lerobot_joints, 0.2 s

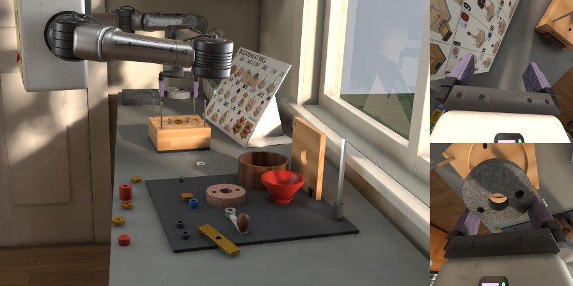R joints 84 36 -87 130 87 -93 24, 371 -104 180, -1 -1 -100, 93 -36 -1, 93. L joints 84 47 -84 100 98 -65 -24, 562 165 201, 12 -46 -88, -96 -26 0, 94. Torso joints 352. Base. Camera -142 -1783 563, 34 89 -30, 94 -35 2
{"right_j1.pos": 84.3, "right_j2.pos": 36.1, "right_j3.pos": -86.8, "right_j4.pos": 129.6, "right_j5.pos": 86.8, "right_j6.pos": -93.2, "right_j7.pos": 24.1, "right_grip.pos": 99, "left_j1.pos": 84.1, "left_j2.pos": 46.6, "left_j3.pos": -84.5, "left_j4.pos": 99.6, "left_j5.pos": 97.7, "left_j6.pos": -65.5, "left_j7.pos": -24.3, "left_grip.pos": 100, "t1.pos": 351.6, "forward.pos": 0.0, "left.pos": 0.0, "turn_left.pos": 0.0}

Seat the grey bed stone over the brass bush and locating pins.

{"right_j1.pos": 80.3, "right_j2.pos": 35.8, "right_j3.pos": -89.7, "right_j4.pos": 128.9, "right_j5.pos": 80.7, "right_j6.pos": -90.8, "right_j7.pos": 22.8, "right_grip.pos": 89, "left_j1.pos": 84.1, "left_j2.pos": 46.6, "left_j3.pos": -84.5, "left_j4.pos": 99.5, "left_j5.pos": 97.7, "left_j6.pos": -65.4, "left_j7.pos": -24.3, "left_grip.pos": 100, "t1.pos": 351.8, "forward.pos": 0.0, "left.pos": 0.1, "turn_left.pos": 0.0}
